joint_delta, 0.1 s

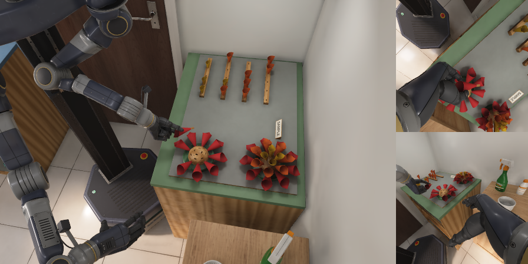R joints 17 44 -11 45 65 -104 -47, 501 -124 174, -55 42 -72, 52 85 10, 96, tips 15 -12 123, 21 106 124, 4 106 125, -13 107 122, -28 104 102. L joints 74 -56 -56 114 -68 -57 -160, 332 229 130, 64 64 -43, 49 10 87, 10, tips 15 -29 124, 15 -63 125, 7 -45 63, -10 -43 56, -22 -42 51. Torso joints 698. Base. Camera 899 -103 1066, -45 34 -83, 65 76 -5

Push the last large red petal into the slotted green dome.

L503490487448461502466490t501493498i501506498m500500501r500500500l501501501 B500500500
